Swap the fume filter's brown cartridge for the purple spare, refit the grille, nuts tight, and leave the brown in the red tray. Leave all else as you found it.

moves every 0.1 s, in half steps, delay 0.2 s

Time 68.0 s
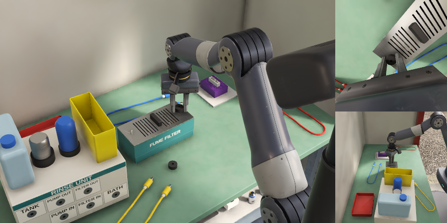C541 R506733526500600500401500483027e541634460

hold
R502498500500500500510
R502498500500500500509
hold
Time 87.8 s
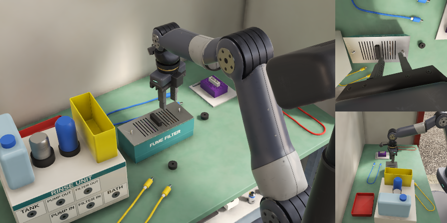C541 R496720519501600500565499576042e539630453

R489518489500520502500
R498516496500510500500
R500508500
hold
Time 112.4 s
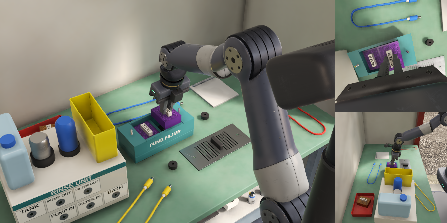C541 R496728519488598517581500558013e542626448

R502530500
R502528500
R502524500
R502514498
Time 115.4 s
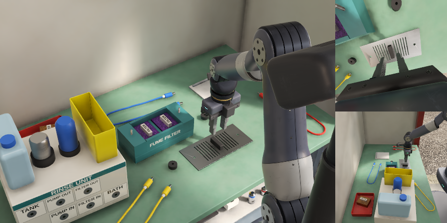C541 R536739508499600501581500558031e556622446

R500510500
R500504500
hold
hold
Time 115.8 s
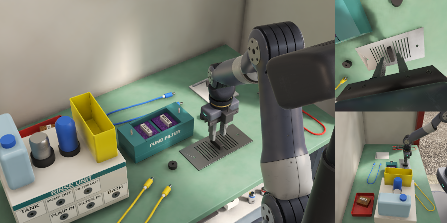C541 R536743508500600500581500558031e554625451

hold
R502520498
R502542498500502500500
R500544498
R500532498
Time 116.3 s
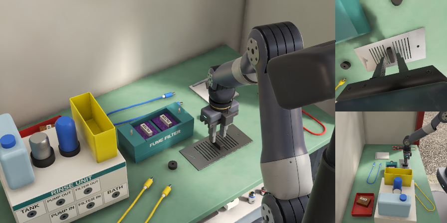C541 R536747508500600500582500558031e554626452

R500518498
hold
hold
hold
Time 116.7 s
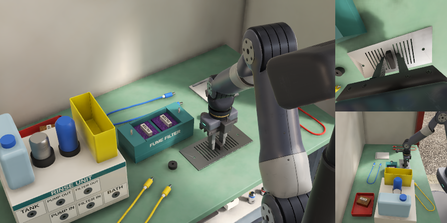C541 R536753508500600500582500557031e552629456

R502498500500500500469
hold
hold
hold
hold
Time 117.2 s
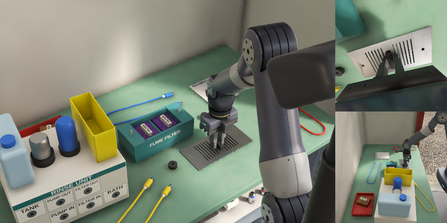C541 R536752508500600500582500557015e552629456

hold
R500486498
R500464498
R500438500
R500414500
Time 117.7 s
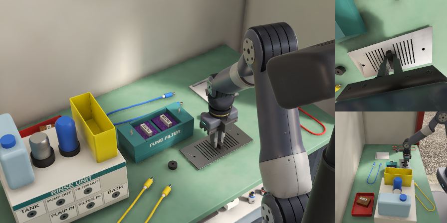C541 R536751508500600500582500557013e553628456

R496400500
R490394499
R466414502
R429448508
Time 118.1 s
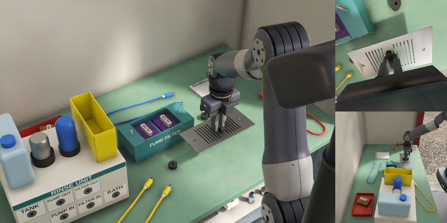C541 R535732508500600500582500557013e556622446

R403476513
R395490515
R393494514500498500500
R393496514
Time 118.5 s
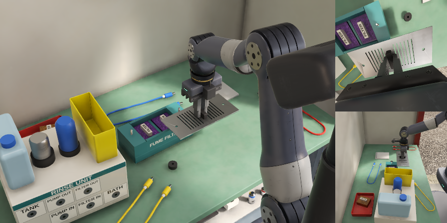C541 R519722510501600500582500557013e552621442

R397496513
R407498511
R431506508
R466516504
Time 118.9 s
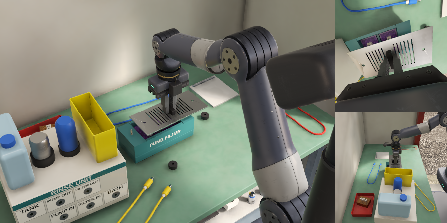C541 R496721513501600500582499558013e541627448

R490518501
R500510500
hold
R502500498
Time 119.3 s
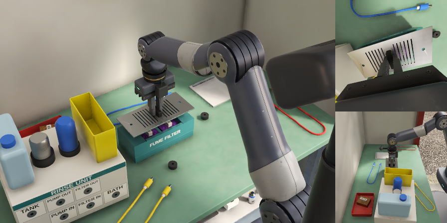C541 R488725514501600500581500558013e535632452

R502498498
hold
hold
R502510498
R500520498
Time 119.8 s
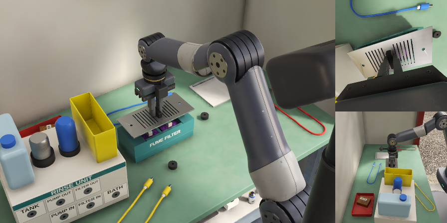C541 R488725514500600500581500558013e535632452

R500524498
R502522498
R502522498
R502520500
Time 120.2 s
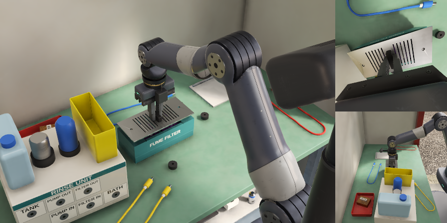C541 R488730514501600500581500558013e534633453

R502510500
R502502498
hold
hold
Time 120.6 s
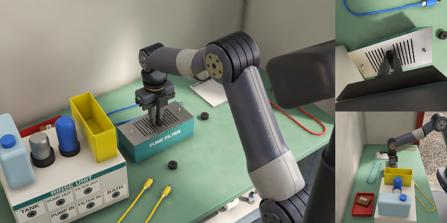C541 R488733514500600500581500558013e533634454

R502500498500500500529
hold
hold
hold
hold
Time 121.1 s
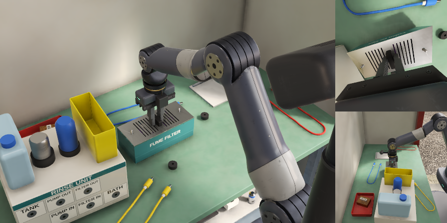C541 R488733514500600500581500558024e533634454

hold
R500494500
R500478500
R502460496
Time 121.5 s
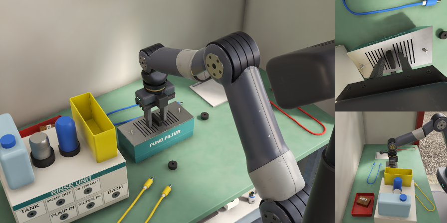C541 R488733514500600500581500558042e533634454

R509458484500488502500
R516464469500476502500
R525480449500468500500
R531494436500464500500
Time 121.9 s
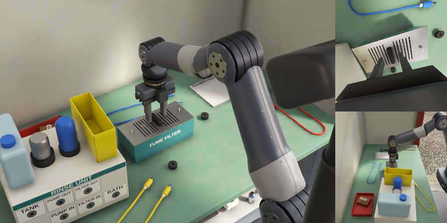C541 R489727512500600500579500561042e535631451

R534500432500464500500
R534502430500464500500
R532514432500464500500
R529528437498464500500
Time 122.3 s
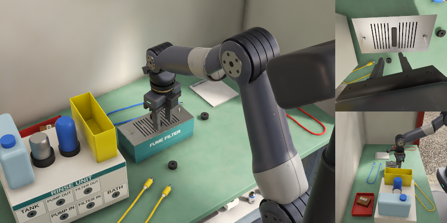C541 R495725500500600500561500579042e541624442

R522546453498464498500
R516558471500464500500
R509560486500464500500
R504552494500466500500
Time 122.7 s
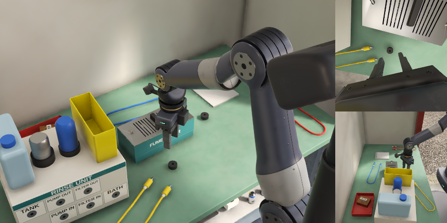C541 R501731487500600500537500593042e544621436

R500538500500472500500
R500524500500478500500
R502512500
R502506498
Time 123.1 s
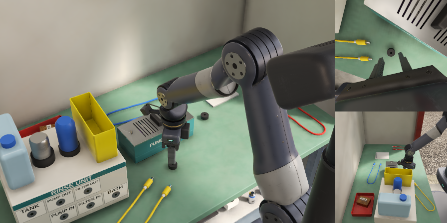C541 R502742485500600500513500599042e540623440

R500502500500500500500
R500500500
hold
hold
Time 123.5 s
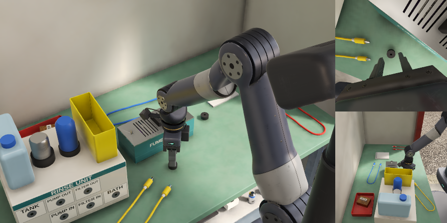C541 R502744485500600500508500600042e539624441

R500520500500510500500
R500540500500520500500
R500544500500516500500
R500532500
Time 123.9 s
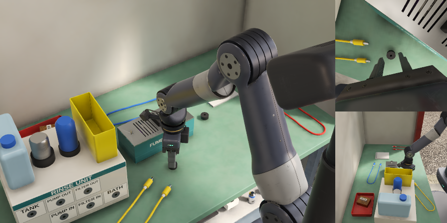C541 R501747485501600500513500599042e538625442

R500516500
R502504498
hold
hold
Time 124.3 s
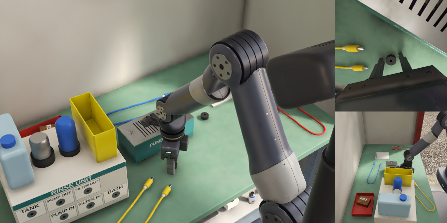C541 R501753485500600500518500598042e535628445

R500498500500500502460
R500498500500500500460
R502500500500500500460
R502500500500500500467
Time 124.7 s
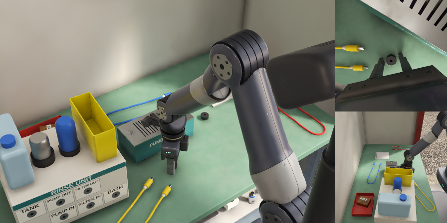C541 R501753485500600500518500598037e535628445

hold
hold
R500496500
R500474500500494500500
R502448500500484500500
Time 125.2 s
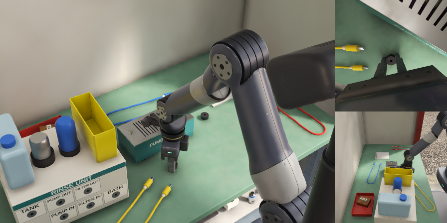C541 R501753485500600500518500598026e535628445

R502420498500476500500
R500402500500468500500
R492396504500464500500
R479400511498466500500
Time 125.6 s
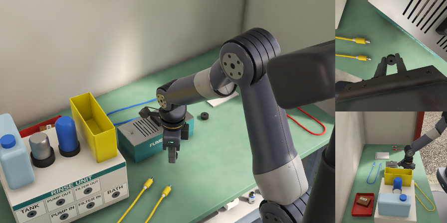C541 R501740485500600500504500600026e540624440

R455416524498466500500
R430438534500466500500
R414462542500466500500
R410482545500466502500
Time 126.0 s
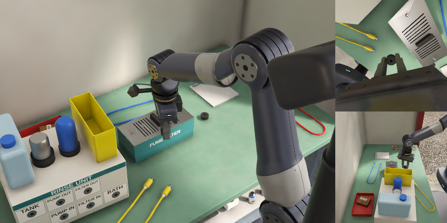C541 R494720489500600500477500597026e544620434

R412494545500464502500
R422500538500466502500
R453512524500474502500
R480520509502482500500
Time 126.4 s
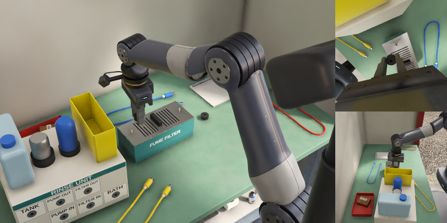C541 R474716498501600499453501588026e533627442

R498514502502490500500
R502508500
hold
hold
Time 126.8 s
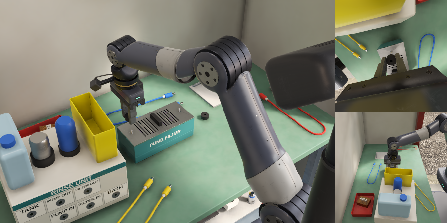C541 R470719500501600500442500582026e527632446

hold
R504520500
R506542500
R504544500
R502534500500500502500
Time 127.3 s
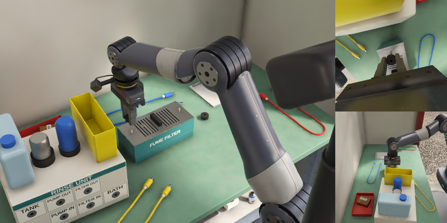C541 R470722500501600500442500582026e527632446

R502524500
R502518500
R502516498
R502516498
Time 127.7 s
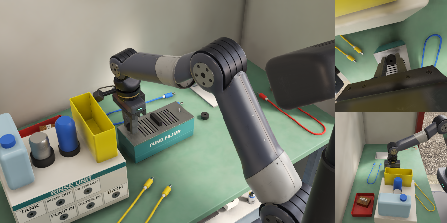C541 R470730501500600500442500582026e525634448

R502508500
hold
R502508500
hold
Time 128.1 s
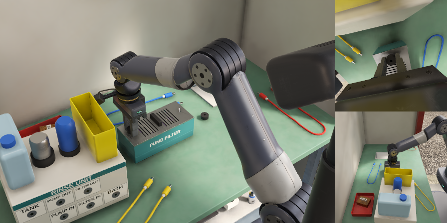C541 R470732501500600500442500582026e525635449

R502508500500506500500
R502508500500542500500
R502508500500578500500
R502508500500596500500
R502508500500598498500
R502508500500600498500
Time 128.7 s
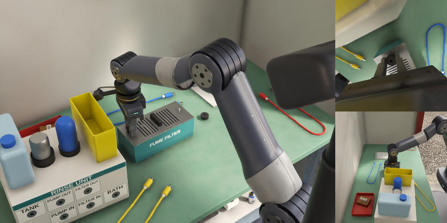C541 R470732501500600500469500595026e525635449

R502508500500600500500
R502508500500600500500
R502508500500600500500
R502508500500600498500
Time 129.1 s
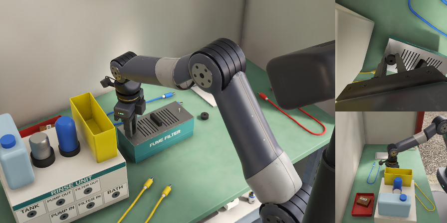C541 R470732501500600500541500591026e525635449

R502508500500598498500
R502508500500598500500
R502508500500594500500
R502508500500560500500
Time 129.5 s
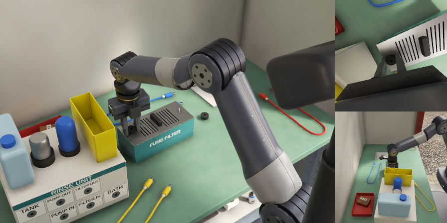C541 R470732501500600500592500540026e525635449

hold
hold
hold
R502508500500500498510
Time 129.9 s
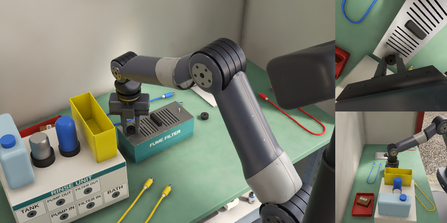C541 R470732501500600500600500497026e525635449

hold
hold
hold
R502498498500476502500
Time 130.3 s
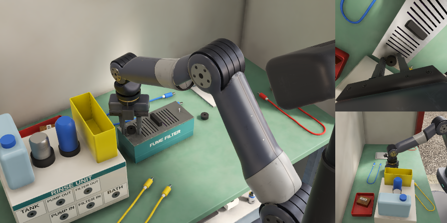C541 R470733501501600500600499497036e525635449

R502496498500434502500
R502496500500404500500
R502498500500392500500
R500498498500390500500
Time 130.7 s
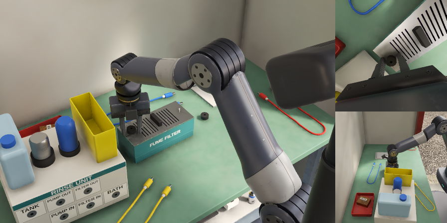C541 R470733501500600500596500529036e525635449

R502498498500392500500
R502498498500394502500
R502498500498394502500
R502496500500392500500
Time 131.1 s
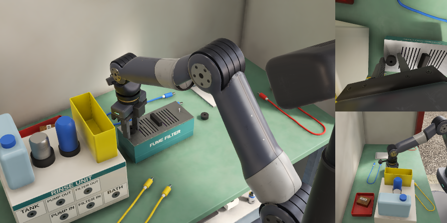C541 R470733501500600500544500590036e525635449

R502498500500392500500
R502496498500392500500
R502498498500392500500
R502498498500392500500
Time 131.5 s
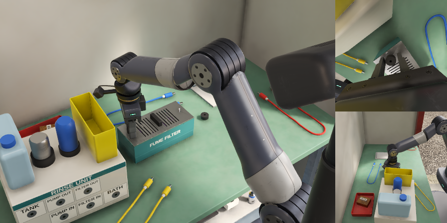C541 R470733501500600500466500594036e525635449

R502498500500392500500
R502496500498392502500
R502496498498394502500
R502498500500392502500
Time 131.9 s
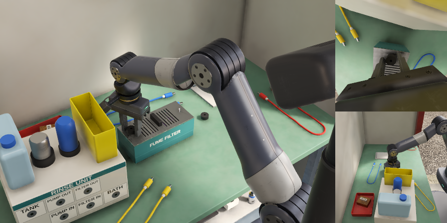C541 R470732501501600500408501539036e525635449

R500498500500392500500
R502498498500416500500
R502498498500460502500
R502498500500490502500
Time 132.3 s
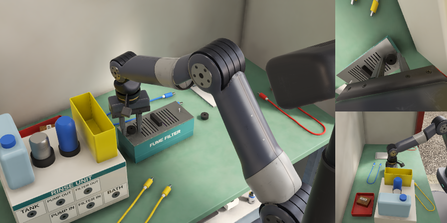C541 R470732501501600499407501462036e525635449

hold
hold
R502498498500502500464
hold
hold
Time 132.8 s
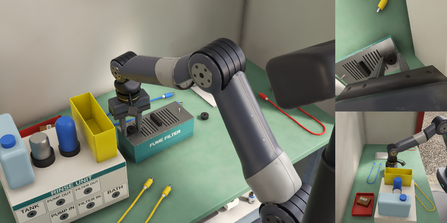C541 R470732501500600499412500453036e525635449

hold
R502498500500524500500
R502500500502566500500
R502500500502598498500
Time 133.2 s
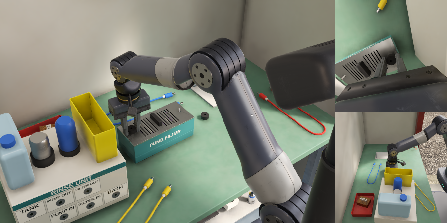C541 R470732501500600499412500453026e525635449

R502500500500606498500
R502500500500606500500
R502500500500608498500
R502500500500608498500
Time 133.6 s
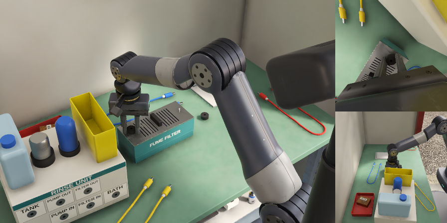C541 R470732501500600500401500515026e525635449

R502500500500610498500
R502500500500610498500
R502500500500606500500
R502500500500608500500
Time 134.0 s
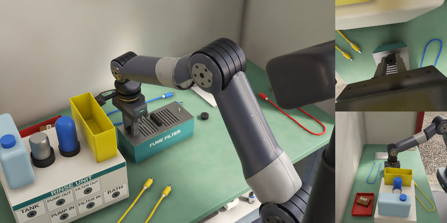C541 R470732501500600500443500582026e525635449

R502500500500608498500
R502500500500608498500
R502500500500608500500
R502500500502608500500
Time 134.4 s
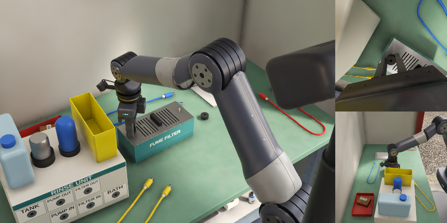C541 R470732501500600500521500598026e525635449

R502500500502606498500
R502500500502608498500
R502500500500608498500
R502500500500584500500
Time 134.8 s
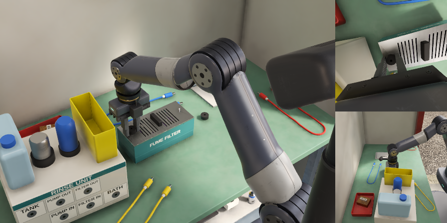C541 R470732501500600500585500552026e525635448

R502500500500540500500
hold
hold
R502500500500500498510
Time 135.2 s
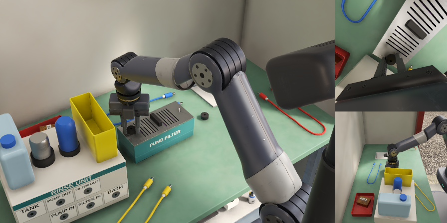C541 R470732501500600500600500497026e525635448

hold
hold
hold
R502498500500492502500
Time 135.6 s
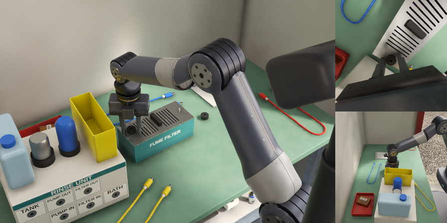C541 R470733501501600500600499496036e525635449

R502498500500454502500
R502498498500414500500
R500498498500396500500
R500498500500394500500
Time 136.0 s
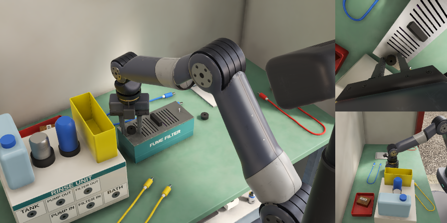C541 R470732501500600500599500511036e525635449

R502498500500394502500
R502498498500392502500
R502498498500392500500
R502498498500392500500
